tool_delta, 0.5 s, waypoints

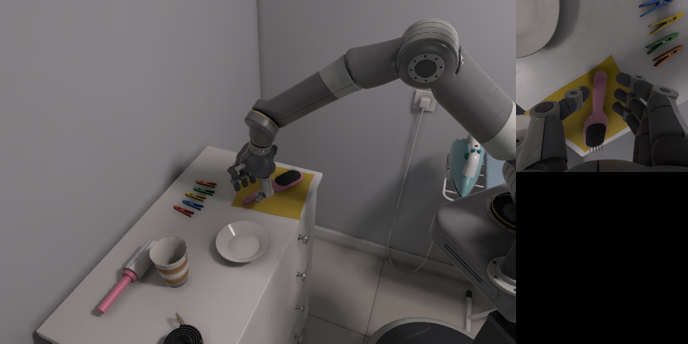R -51 775 867, -17 97 15, -60 -23 77, 43, tips 0 -34 176, 30 32 178, 0 32 178, -30 32 178. Camera 829, -3 63 77, 100 4 0

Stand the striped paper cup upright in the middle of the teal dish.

R551490413500510518596t500449500i500549500m500549500r500547500
